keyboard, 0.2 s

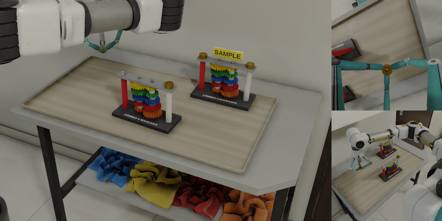R -205 612 1247, 0 100 1, -17 -1 99, 22, tips 0 -16 167, 16 9 167, -15 9 167. Base. Camera 739, 0 55 83, 100 0 0

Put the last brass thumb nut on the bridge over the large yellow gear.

> d19 r19 s37 q8 x15
